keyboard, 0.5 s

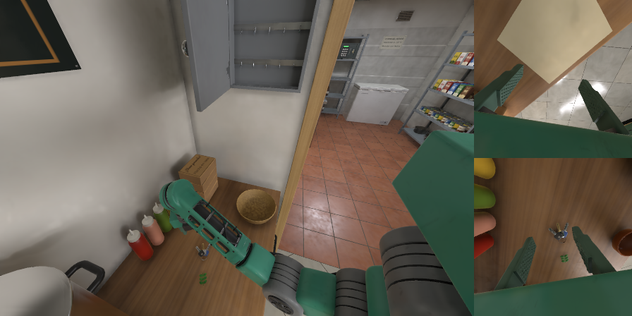R -168 600 350, 3 99 13, 98 -6 21, 66. L -32 628 -68, 0 100 0, 97 0 22, 104. Base. Head -70 35. Camera 721, 0 58 81, 100 0 0

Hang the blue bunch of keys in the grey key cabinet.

R> d17 f65 s38 k6 e4 j2
